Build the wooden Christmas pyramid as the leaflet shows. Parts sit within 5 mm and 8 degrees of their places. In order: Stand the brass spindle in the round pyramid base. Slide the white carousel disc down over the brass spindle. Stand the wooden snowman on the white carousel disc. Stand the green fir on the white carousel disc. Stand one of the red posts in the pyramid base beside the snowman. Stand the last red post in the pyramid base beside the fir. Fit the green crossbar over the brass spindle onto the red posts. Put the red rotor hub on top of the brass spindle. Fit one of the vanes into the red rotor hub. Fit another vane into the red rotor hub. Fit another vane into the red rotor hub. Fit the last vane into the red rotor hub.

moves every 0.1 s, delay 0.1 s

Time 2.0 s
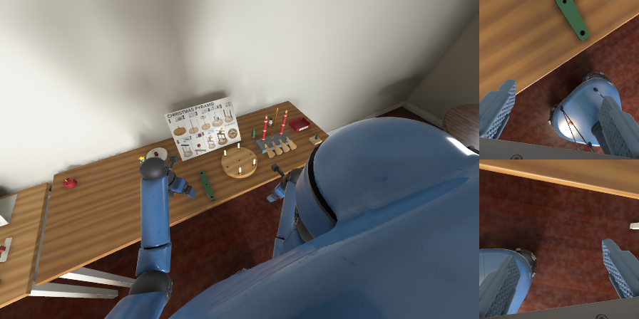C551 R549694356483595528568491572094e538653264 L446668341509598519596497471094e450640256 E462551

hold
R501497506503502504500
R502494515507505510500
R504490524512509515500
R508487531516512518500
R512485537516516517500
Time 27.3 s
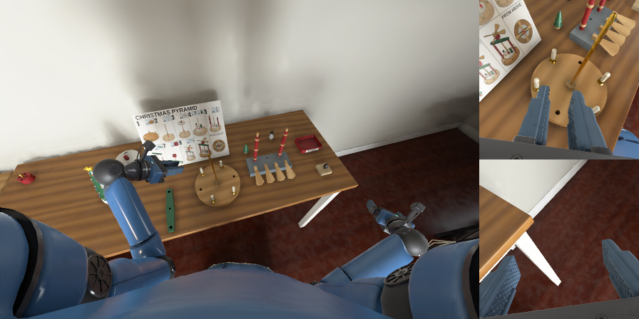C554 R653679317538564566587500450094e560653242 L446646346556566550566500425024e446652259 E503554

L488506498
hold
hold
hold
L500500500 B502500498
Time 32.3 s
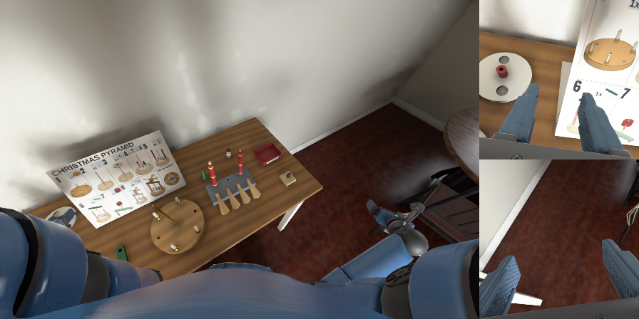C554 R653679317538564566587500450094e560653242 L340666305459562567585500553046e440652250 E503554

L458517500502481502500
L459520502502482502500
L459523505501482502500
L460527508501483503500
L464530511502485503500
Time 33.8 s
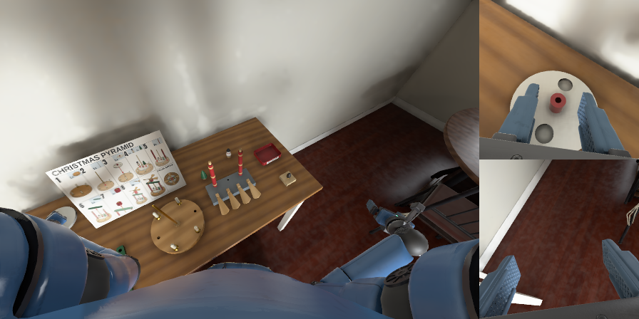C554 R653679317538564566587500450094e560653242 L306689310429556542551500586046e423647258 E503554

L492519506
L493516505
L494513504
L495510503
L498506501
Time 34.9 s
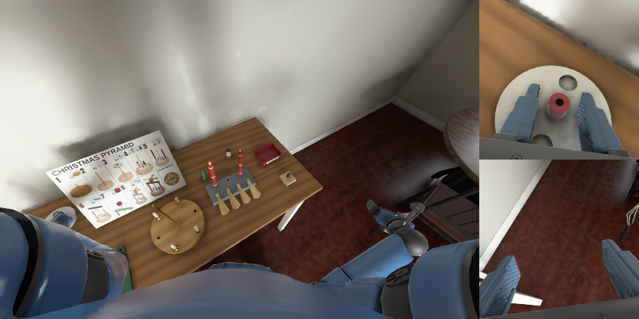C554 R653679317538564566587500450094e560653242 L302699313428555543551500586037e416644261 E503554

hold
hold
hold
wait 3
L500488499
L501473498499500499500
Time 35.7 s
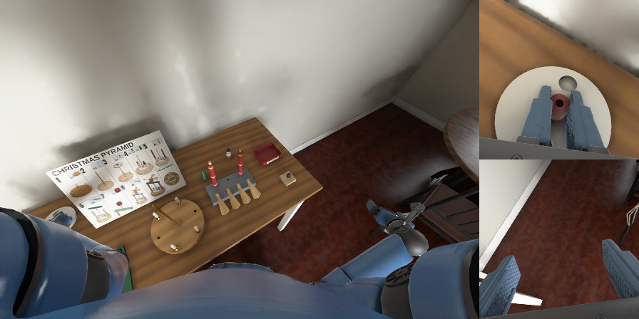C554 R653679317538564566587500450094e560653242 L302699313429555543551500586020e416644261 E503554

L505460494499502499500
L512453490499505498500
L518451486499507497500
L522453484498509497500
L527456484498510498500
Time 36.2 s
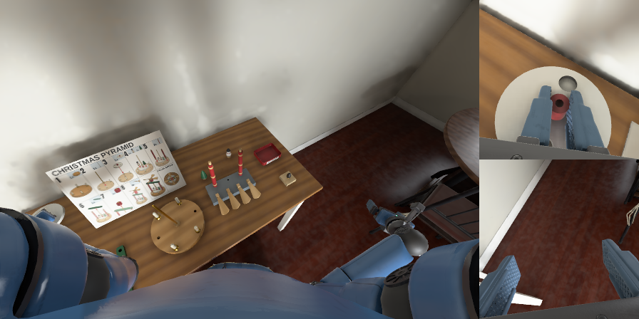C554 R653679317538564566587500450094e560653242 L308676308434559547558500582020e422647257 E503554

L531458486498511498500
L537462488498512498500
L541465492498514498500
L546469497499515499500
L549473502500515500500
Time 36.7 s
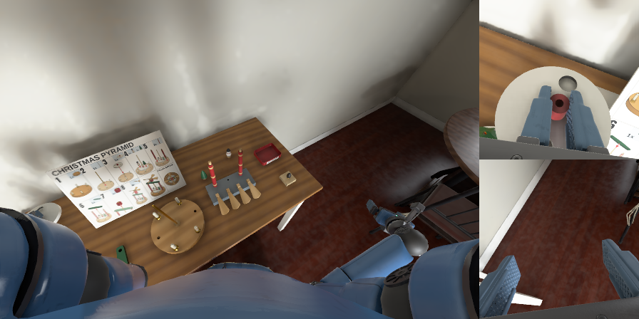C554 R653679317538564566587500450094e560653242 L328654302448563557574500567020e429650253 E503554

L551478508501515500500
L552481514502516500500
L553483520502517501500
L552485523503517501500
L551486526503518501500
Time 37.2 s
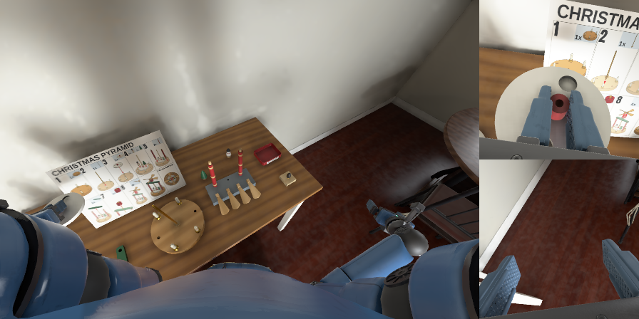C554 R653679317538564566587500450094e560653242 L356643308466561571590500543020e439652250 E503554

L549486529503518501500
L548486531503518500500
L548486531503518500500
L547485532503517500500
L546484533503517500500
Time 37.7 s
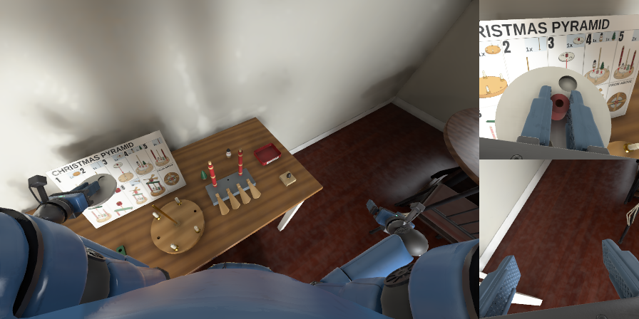C554 R653679317538564566587500450094e560653242 L383636324490558581599500512020e445653251 E503554

L545483533503515500500
L543484531502513500500
L536488524501509500500
L526492517501505499500
L514495510
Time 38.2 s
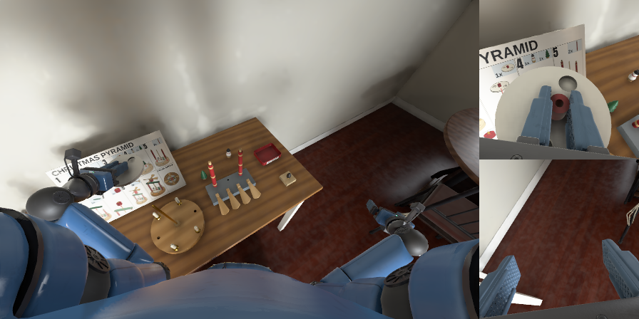C554 R653679317538564566587500450094e560653242 L405629339508556583599500490020e444652254 E503554

hold
hold
hold
B496501504
B486503514
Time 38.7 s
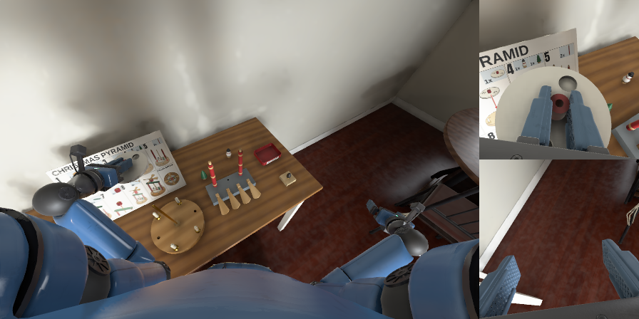C554 R653679317538564566587500450094e560653242 L407628341509555583599500489020e444652255 E503554

B471506528
B457509540
B448510548
L497497492501500500500 B445511551
B448510550
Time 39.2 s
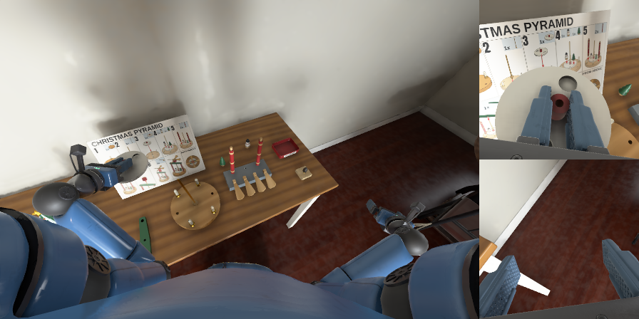C554 R653679317538565566587500450094e562653244 L407628341509555583599499489020e446652259 E503554

B456508543
B468506532
L504501506 B483503518
hold
hold
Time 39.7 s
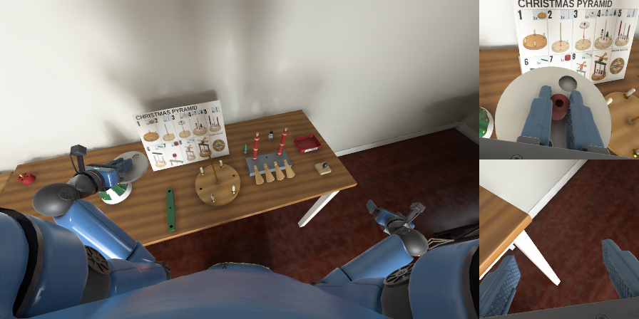C554 R653679318538564566587500450094e561653244 L407628341509555583599500489020e444652257 E503554

hold
hold
hold
hold
hold
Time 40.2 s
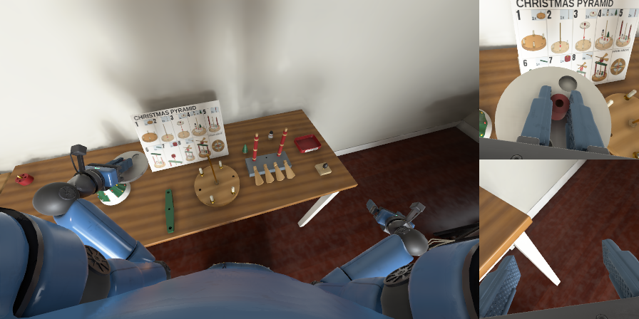C554 R653679317538564566587500450094e560653242 L407628341509555583599500489020e444652255 E503554

hold
hold
hold
L514498503499505500500
L530496505498510500500
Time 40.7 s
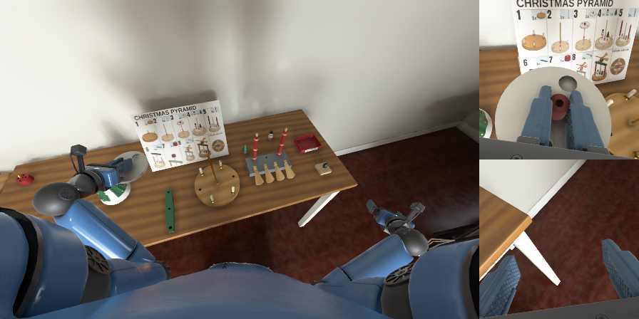C554 R653679317538565566587500450094e560653241 L408628341510555583599500488020e444652254 E503554

L541494508497513501500
L547493510496516501500
L550491511497517501500
L551490512497517501500
L551490511498517500500
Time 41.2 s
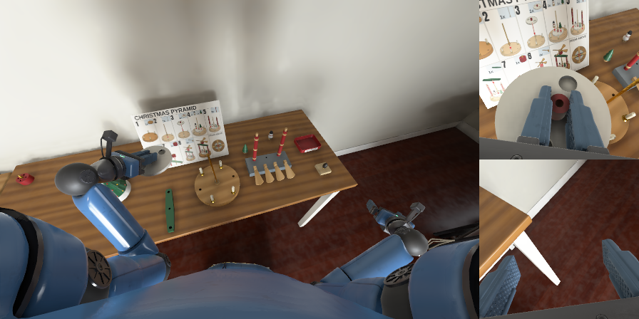C554 R653679317538564566587500450094e560653242 L432624346530561574592500462020e442651261 E503554

L551490511500517499500
L551491511501516499500
L551493511502516499500
L552498510503516498500
L550502510503515497500
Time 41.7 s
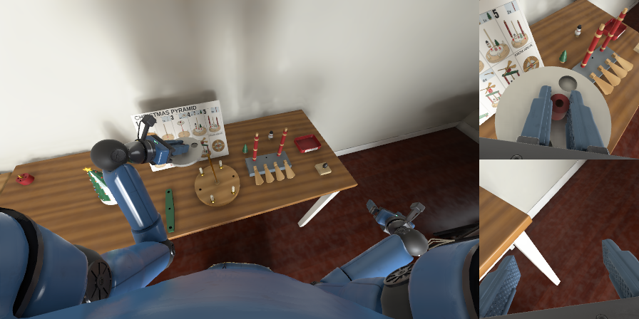C554 R653679317538564566587500450094e560653242 L460620353552560561576500435020e444649271 E503554

L542507508503512496500
L531510505502508497500
L517513502501504498500
L505513501501502499500
L500509500
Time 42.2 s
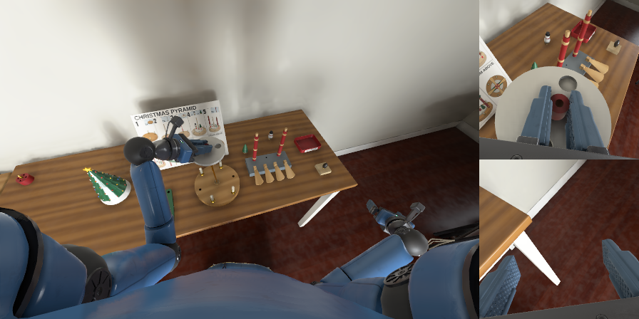C554 R653679317538565566587500450094e560653242 L478626356564555554565500424020e449650270 E503554

hold
hold
hold
L499500499
L499501498500499500500
L499502498
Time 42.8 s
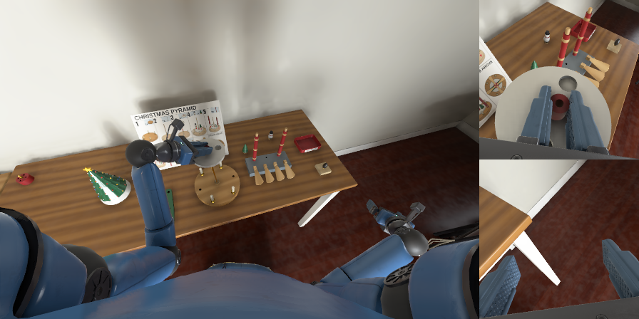C554 R653679317538564566587500450094e560653242 L477628355564555554564500424020e449651267 E503554

L499503499
L499504500
L500504500
L500504500
L500505500
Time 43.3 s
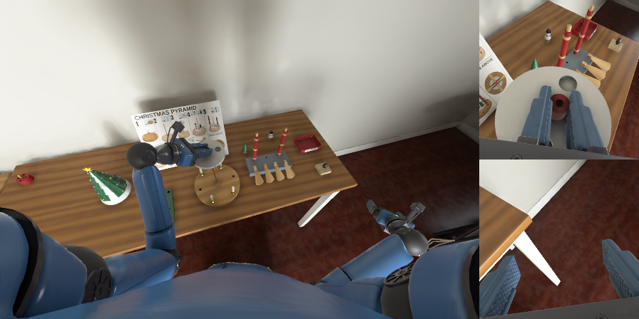C554 R653679317538564566587500450094e560653242 L477630355564555554565500424020e449651265 E503554

L500504499
hold
hold
hold
L503513504
L505527508
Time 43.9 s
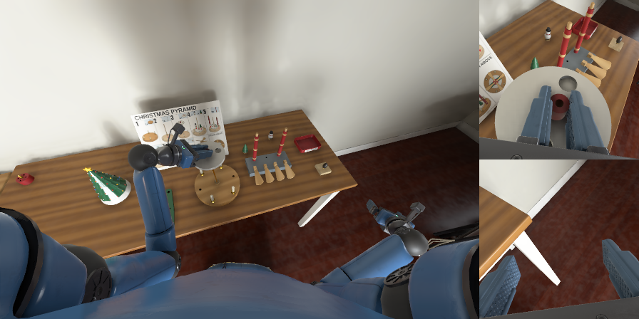C554 R653679317538564566587500450094e560653242 L477631355564555554565500424020e450651264 E503554

L505536508
L504540506500501500500
L503543503
L501544501
L500545499
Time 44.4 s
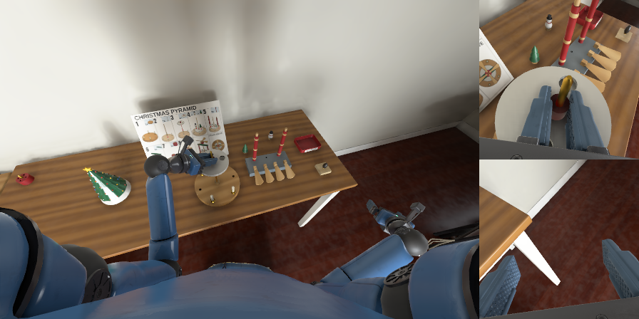C554 R653679317538564566587500450094e560653242 L479651359564555553564500423020e451653256 E503554

L499544499
L499544500
L500544500
L500540500
L499535499
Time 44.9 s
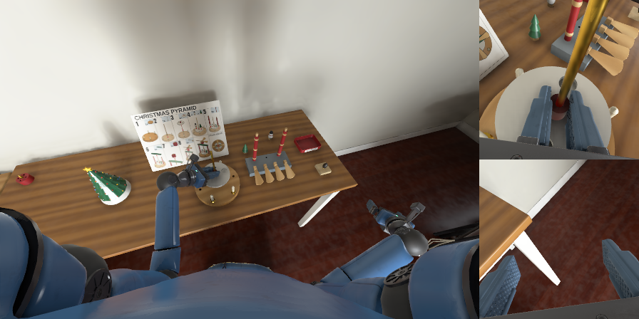C554 R653679317538564566587500450094e560653242 L479674359564555553564500423020e452653249 E503554

L499525499
L500515499
hold
L500501500
hold
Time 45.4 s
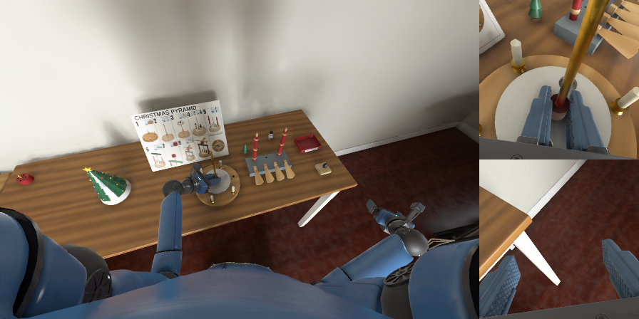C554 R653679317538564566587500450094e560653242 L480688359564555553564500423020e452653248 E503554

hold
hold
hold
L500499499
hold
L500499499
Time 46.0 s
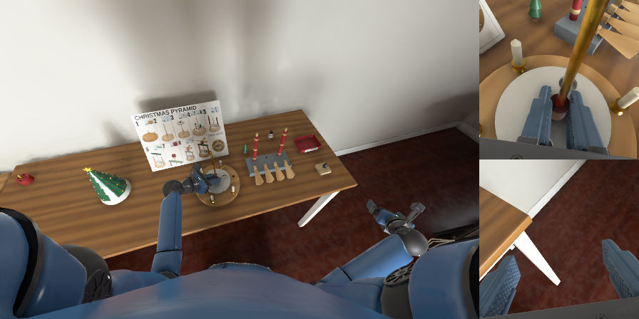C554 R653679317538564566587500450094e560653242 L479688359564555553564500423020e452653248 E503554

L500499500
hold
hold
L500500500500500500513
hold
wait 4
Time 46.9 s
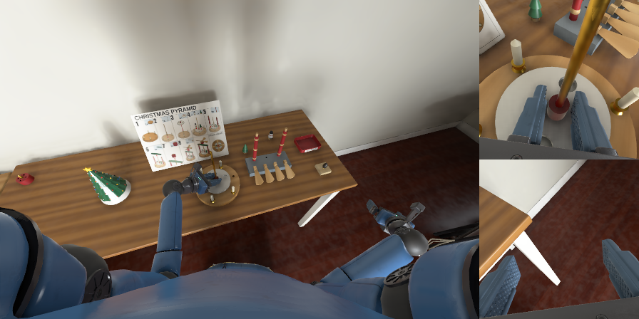C554 R653679317538564566587500450094e560653242 L479688359564555553564500423033e452653248 E503554

hold
hold
L492492493
L484485486
L481484484500499500500
L481484487500498501503
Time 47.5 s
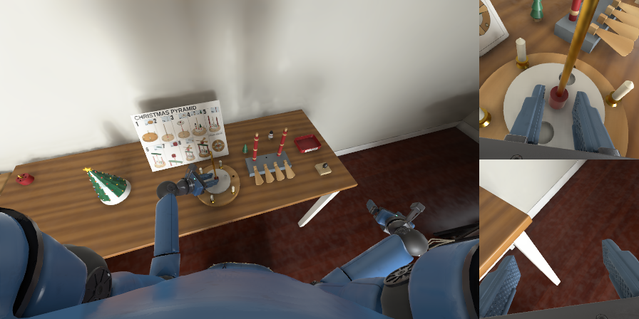C554 R653679317538564566587500450094e560653242 L475684355564555554564500424033e453653246 E503554

L477480494498495503500
L471475501495491504510
L466470507495487504500
L462467511495485504507
L460465513497484503500
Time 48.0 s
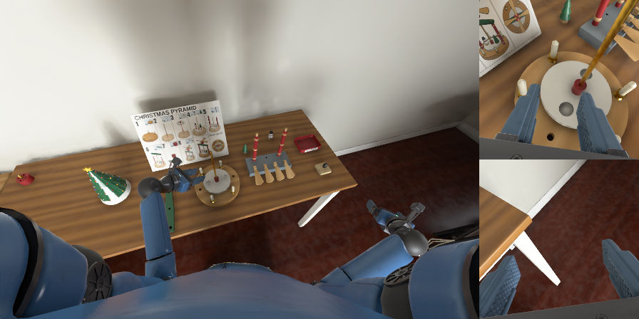C554 R653679317538564566587500450094e560653242 L459670354551562560576500435049e453653244 E503554

L461464514499484501500
L462464516501484500500
L463465517503483499500
L464467517505483498500
L467469516506484498500
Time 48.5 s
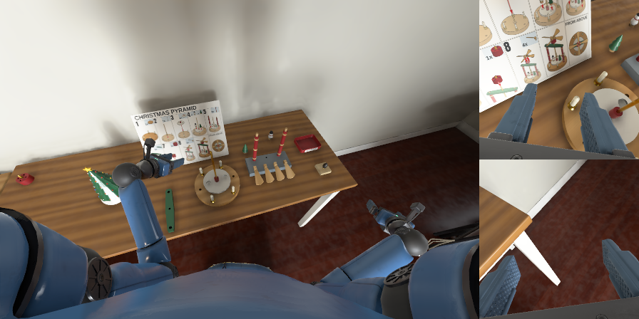C554 R653679317538564566587500450094e560653242 L440653362532562571591500459050e449653255 E503554

L473474513505488499500
L480481510504492499500
L489490505
L497496502
L500499500
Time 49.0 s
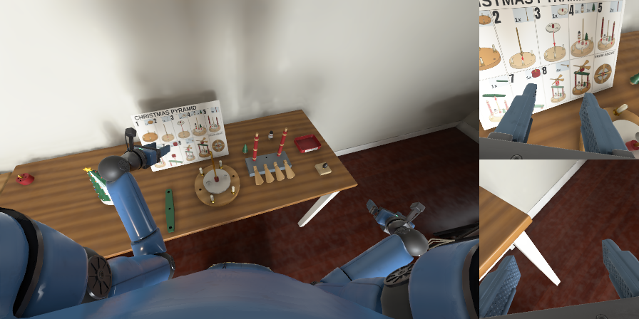C554 R653679317538564566587500450094e560653242 L427641368519556581597500477050e446652261 E503554

hold
hold
hold
B501500497
B505498486
B510495472
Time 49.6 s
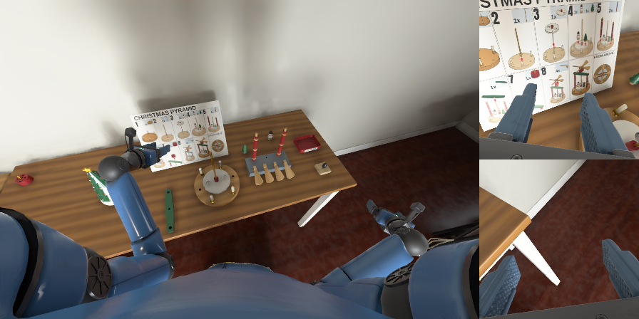C554 R653679317538564566587500450094e560653242 L427640368519556581597500477050e446652261 E503554

B515492458
B519490447
B523488438
B525487432
B525486429
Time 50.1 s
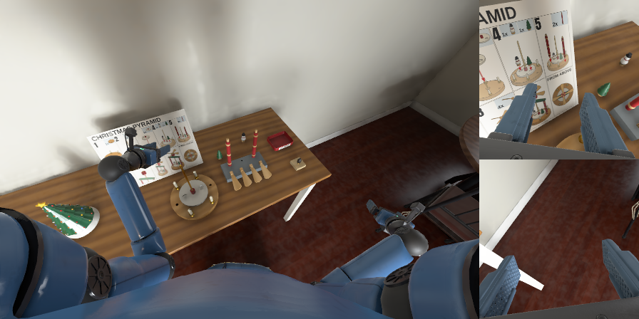C554 R653679317538564566587500450094e559653242 L427641368519556581597500477050e444652258 E503554

B525486429
B523487433
B521489440
B518491449
B514493461
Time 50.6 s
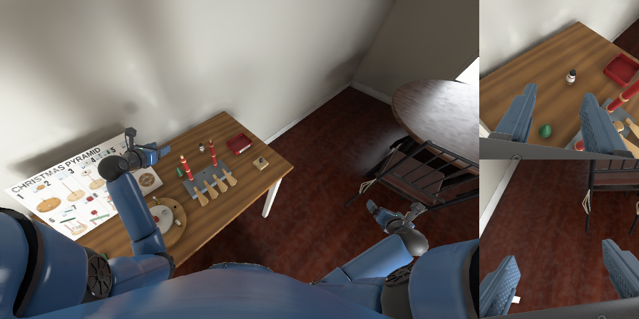C554 R653679317538565566587500450094e559653241 L427641368519556581597500477050e444652258 E503554

B509495475
B503498489
hold
hold
hold
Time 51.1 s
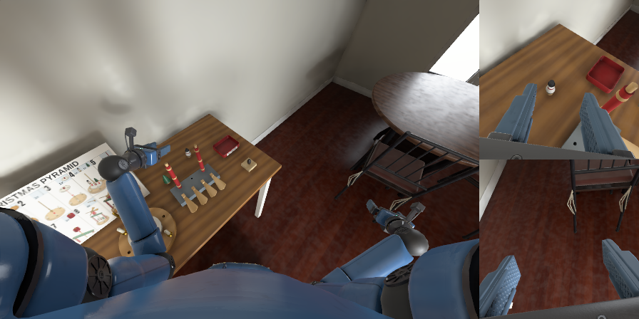C554 R653679317538565566587500450094e560653241 L427641368519556581597500477050e445652260 E503554

hold
hold
hold
hold
hold
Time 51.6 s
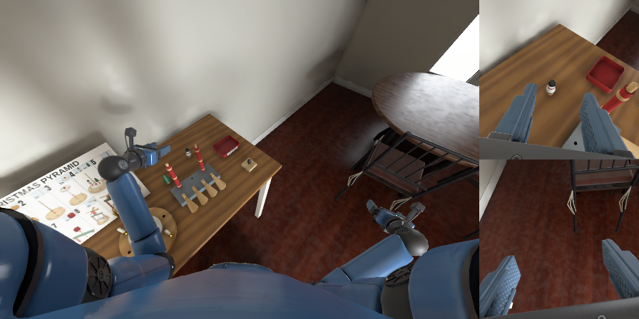C554 R653679317538565566587500450094e560653241 L427641368519556581597500477050e445652260 E503554

hold
L503507512500502500500
L507516525499505500500
L509524533497508501500
L507530536496509501500
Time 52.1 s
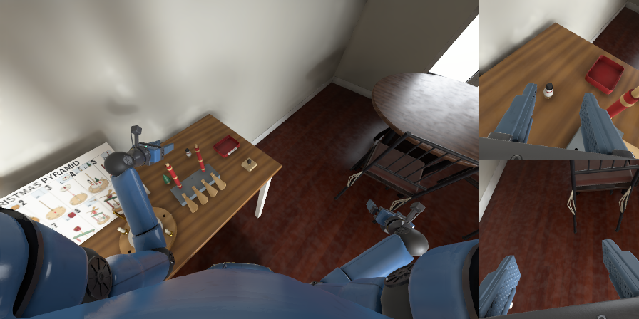C554 R653679317538564566587500450094e560653242 L429645375523557579596500472050e445651264 E503554

L503536533497510501500
L499540528499511501500
L498542524500510500500
L499544521502509499500
L500544520503508499500
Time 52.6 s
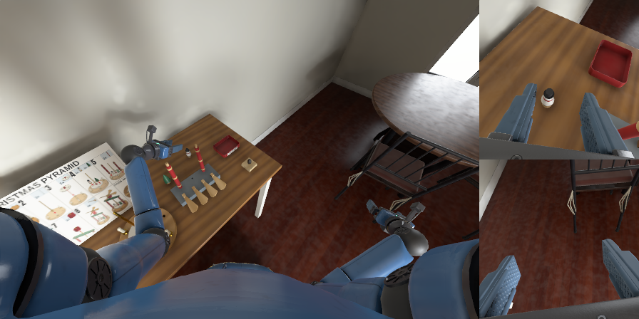C554 R653679317538564566587500450094e560653242 L430667392537559571589499454050e440647277 E503554

L501542518503507499500
L502535514502505499500
L502525510502503500500
L501513504501501500500
hold
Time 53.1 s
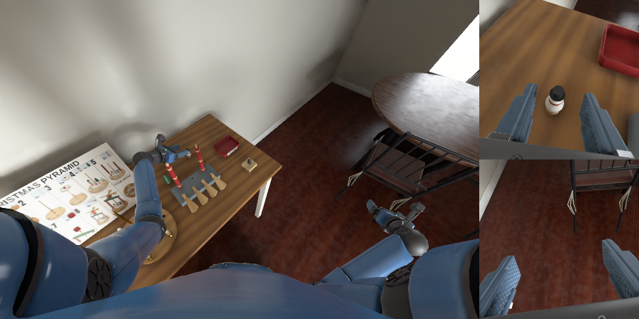C554 R653679317538565566587500450094e560653242 L431685400546556569584500445050e436643285 E503554

L500500499
hold
hold
hold
L500500501
hold
